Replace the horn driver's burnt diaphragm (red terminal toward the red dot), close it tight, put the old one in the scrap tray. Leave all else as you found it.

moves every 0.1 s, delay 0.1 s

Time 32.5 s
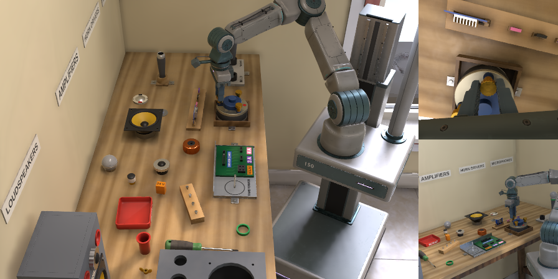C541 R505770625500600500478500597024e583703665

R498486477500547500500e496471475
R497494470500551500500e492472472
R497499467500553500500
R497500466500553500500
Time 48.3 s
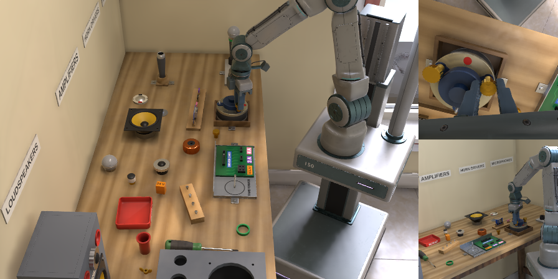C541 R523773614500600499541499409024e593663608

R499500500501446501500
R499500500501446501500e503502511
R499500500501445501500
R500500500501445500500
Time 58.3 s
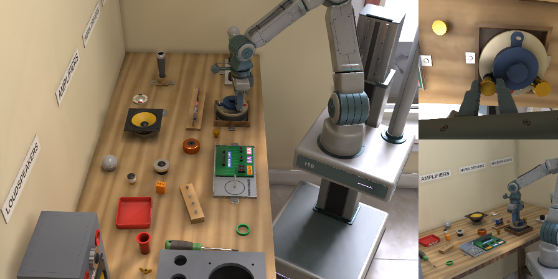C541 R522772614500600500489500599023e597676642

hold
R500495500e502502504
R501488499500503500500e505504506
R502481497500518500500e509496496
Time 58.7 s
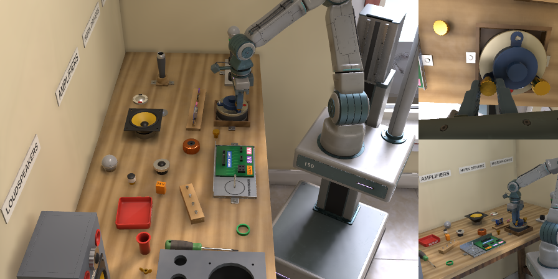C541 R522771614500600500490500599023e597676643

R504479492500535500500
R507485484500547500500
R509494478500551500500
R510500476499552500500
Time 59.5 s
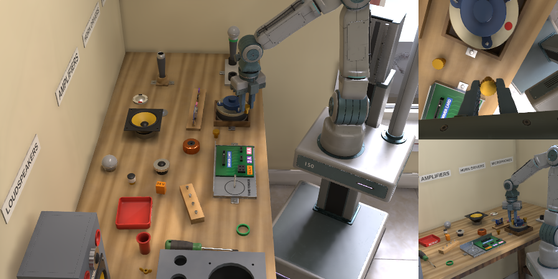C541 R529766601500600500593500536023e603662611

R504519491499551500500e490498483
R503523493500551500500e487502505
R502526495500551500500e484504514
R502528495500550500500e481505515
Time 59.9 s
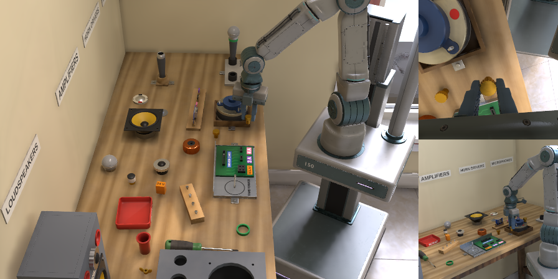C541 R530775597500600500593500463023e599661602

R502527495500545500500e480505513
R501522497500530500500e483505509
R501516499500513500500e488504506
R500508500e494502503
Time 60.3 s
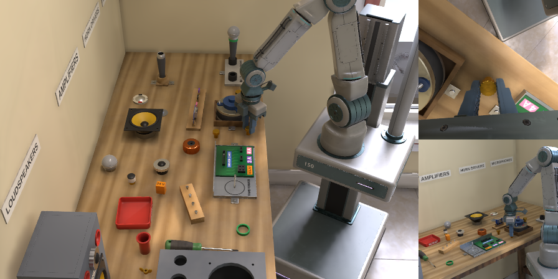C541 R531786595500600500561500421023e591663608

Re498500501
R500500500
hold
R500500500500500500512
hold
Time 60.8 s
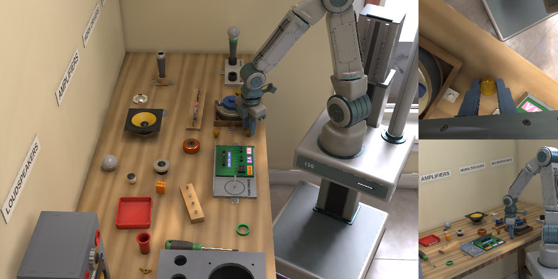C541 R531787595500600500560500420023e589664608

hold
hold
hold
hold
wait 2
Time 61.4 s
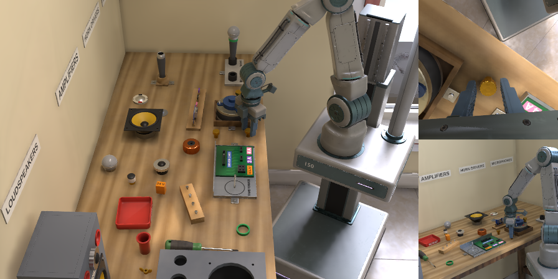C541 R531787595500600500560500420035e589664608

R500499500
R500494500500501500500
R500488501500504500500
R500481502500519501500
R499475504500537501500
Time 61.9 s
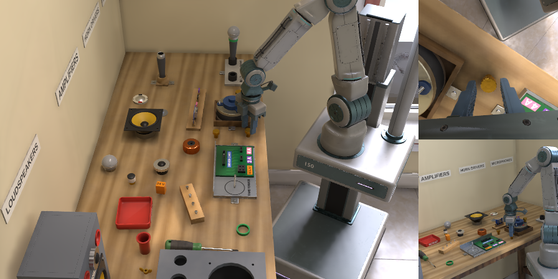C541 R531783596500600500556500417035e592663606

R499473506499548500500
R499474507499552500500
R498477509499553500500
R498480511500553500500
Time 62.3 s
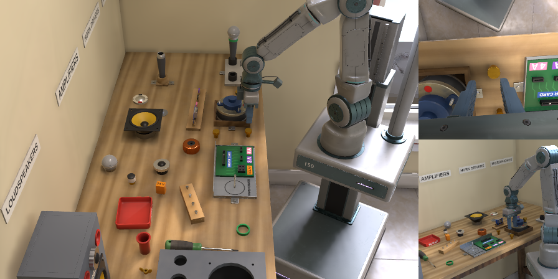C541 R530773598500600500489500401035e600660595

R497485515500554500500
R497489518499554500500
R496494522499553500500
R495497525500553500500
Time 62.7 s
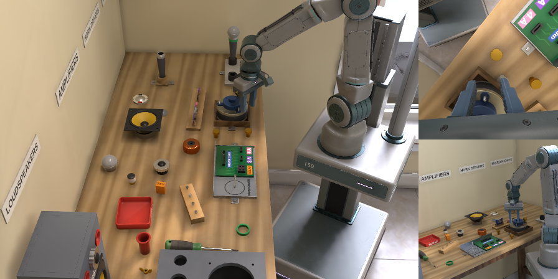C541 R529767605500600500422500437035e602660592

R495499526500553500500
R495500526500554500500e494501516
R495500526500554500500e494502518
R495500527500554500500
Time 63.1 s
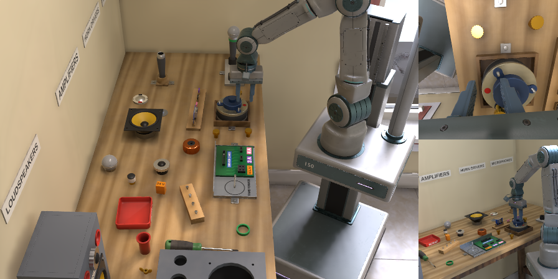C541 R527766616500600500400500510035e600660597

R495500526500553501500
R495500526500553501500
R495500527500554500500
R495501526500553500500
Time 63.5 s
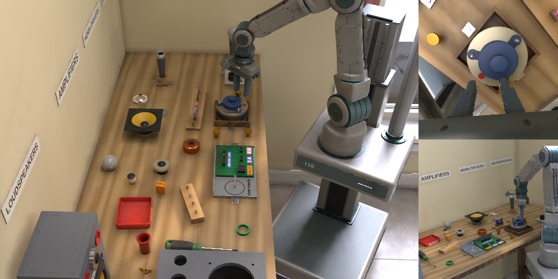C541 R525766627500600500436500577035e597661603

R496508520500547501500
R497515512500538501500e492504514
R499517505500523500500
R500515502500509500500
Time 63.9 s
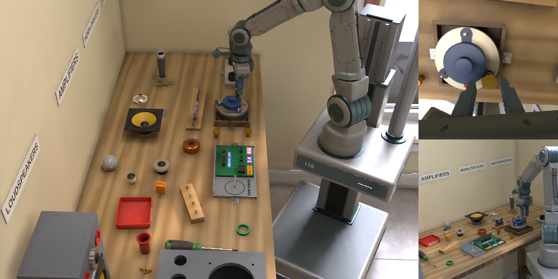C541 R523770634500600500493500600035e593663609

R500509499
hold
hold
hold
R500500500500500500465
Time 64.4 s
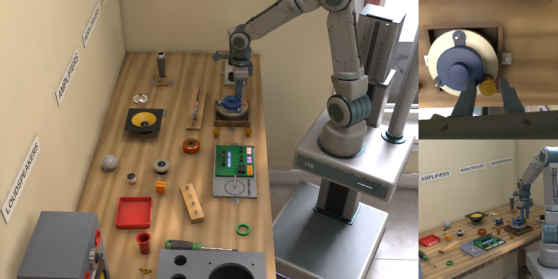C541 R523774634500600500497500600035e591664611

hold
hold
hold
R500500500500493500500
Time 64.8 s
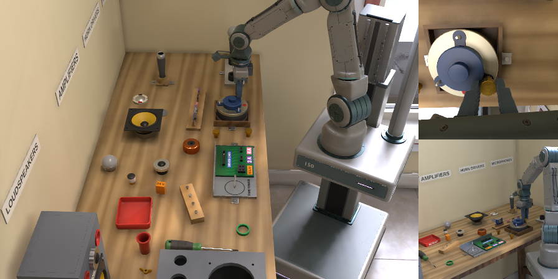C541 R523774634500600500497500600024e591664611

R500500500500479500500
R500500501500464500500
R500500501501453500500e503501507
R500500501501448500500
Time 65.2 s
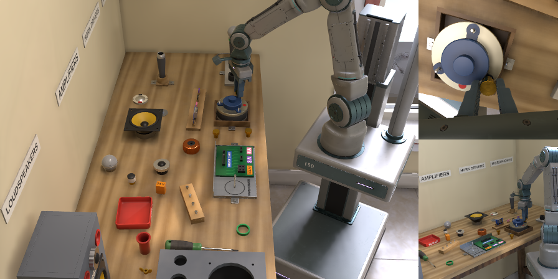C541 R523773634500600500461500592024e591664612

R500500501501446500500
R500500501501445500500e503502509
R500500501501445500500
R500500501501445500500
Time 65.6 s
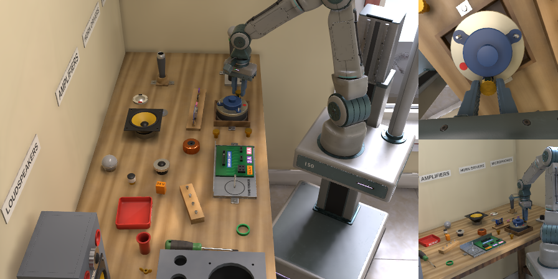C541 R523773634500600499407500537024e593665615

R499500501501445500500e504503511
R499500501501446500500
R499500501501446500500e505504515
R499500500501445500500
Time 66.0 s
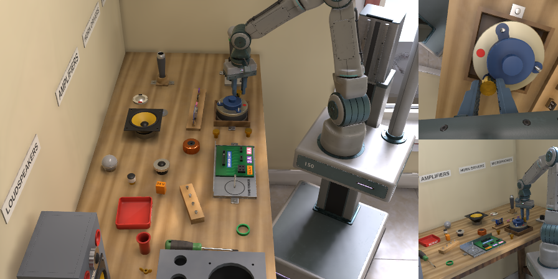C541 R523773634500600500408500460024e594666620

R499500500501445500500e506506519
R499501500501445500500
R499501500500445500500
R499501500500445500500e507511525
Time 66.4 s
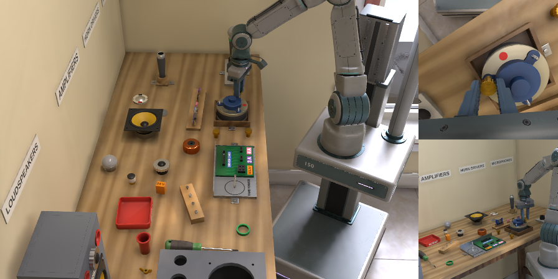C541 R523773634500600500465500406024e597668627

R499501500501446500500
R499501500501446500500e507516530
R499501499500445500500
R499501499500445500500e504512520
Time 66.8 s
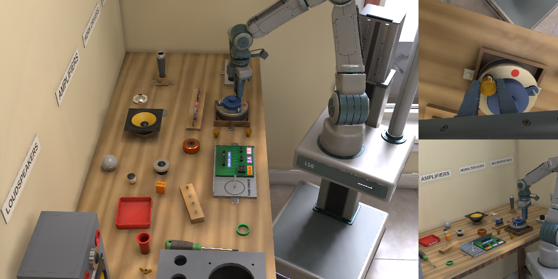C541 R523773634500600500542500409024e600673638

R500501499500445500500e501504506
R500501499500445500500e499500500
R500501499501446500500e499500501
R500501499501446500500e500500501
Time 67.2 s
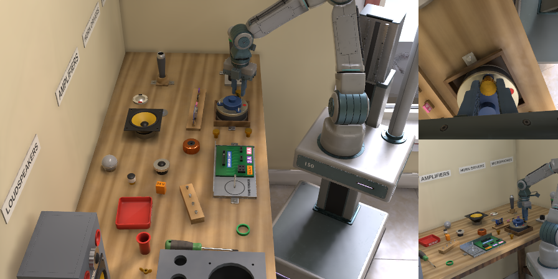C541 R523773634500600500594500467024e601676643

R500501499500445500500e500500499
R500501499500445500500e500499497
R500501500500445500500e499498497
R500501500500445500500e499498497
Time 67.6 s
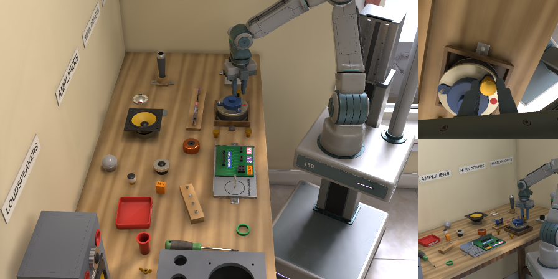C541 R523773634500600500590500544024e601676643

R500501500500445500500e500501502
R500501500501445500500e501502503
R500501500501445500500e500500500
R500501500501450500500e500500499
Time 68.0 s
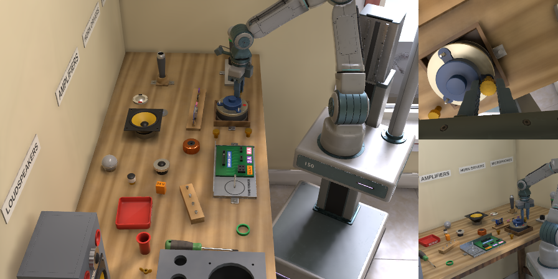C541 R523773634500600500531500595024e601676643

R500501500500469500500
R500501500500488500500
hold
hold
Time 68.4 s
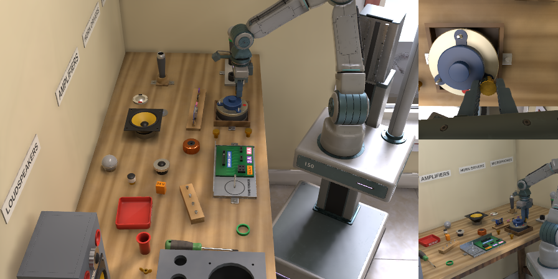C541 R523773634500600500494500600024e602676644

R500501500500501500510
hold
hold
hold
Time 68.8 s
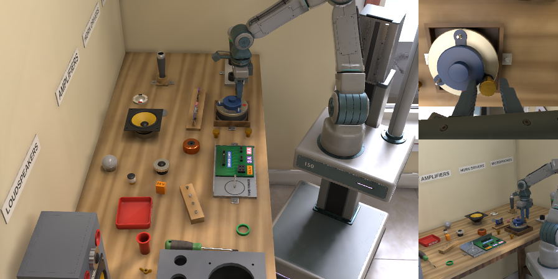C541 R523773634500600500494500600034e602676644

R500500500500501500500
R500500500500514500500
R500500500500529500500
R500500499500543500500
R500499500500551500500
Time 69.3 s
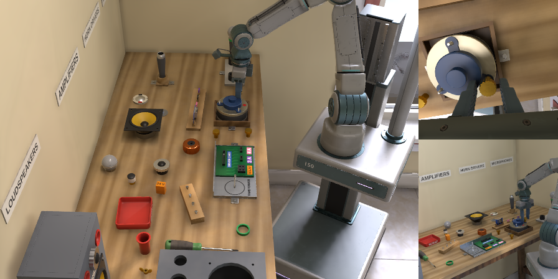C541 R523773634500600500522500598034e601674640

R500499500500554500500
R500499500500554500500
R500500500500555500500
R500500500500555500500
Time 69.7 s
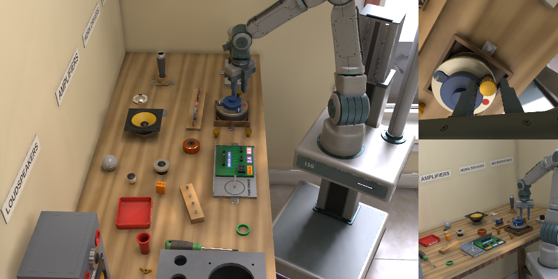C541 R523773634500600500585500553034e598669629

R500500500500555500500
R500499500500555500500e495495485
R500499500500555500500
R500500500500555500500
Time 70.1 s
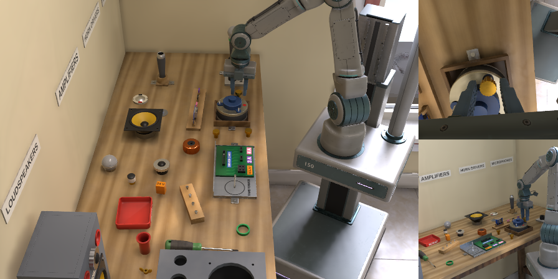C541 R523773634500600500597500476034e595666620

R500500500500555501500
R500500500500555501500e497498491
R500500500500555500500
R500500500499555500500
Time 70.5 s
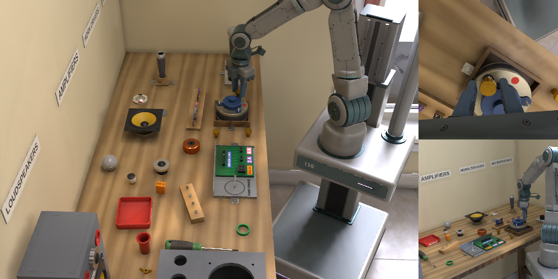C541 R523773634500600500550500413034e593664615

R500499500500554500500
R501499500500554500500
R500500500500555500500e498499496
R500500500500556501500
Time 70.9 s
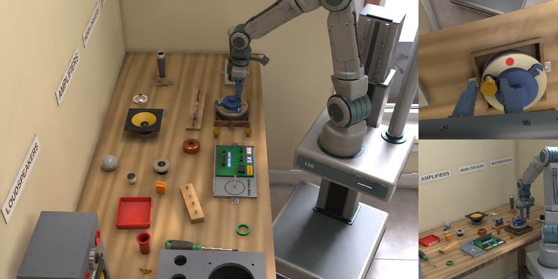C541 R523773634500600500473500404034e591664612

R500500500500555501500
R500500499499555500500
R500500500499555500500
R500500501500555500500
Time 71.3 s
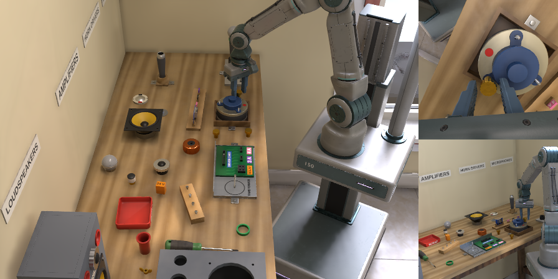C541 R523773634500600500412500453034e591664609

R500500500500555501500e499500497
R500500500500555501500
R500500500500555500500
R500500499500555500500
